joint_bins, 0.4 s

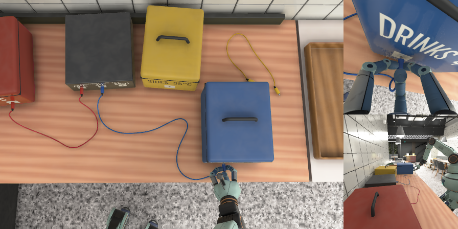R joints 39 42 111 101 42 -56, 504 -236 46, 68 23 -70, 29 -96 -3, 14, tips 0 -14 139, 4 9 146, 18 -11 96. Torso joints 280. Base. Camera 414 -34 1192, 17 6 -98, 41 -91 2

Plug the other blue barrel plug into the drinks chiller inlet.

127 128 128 128 127 129 0 128 128 128 128 128 128 128 128 128 128 128 128 128
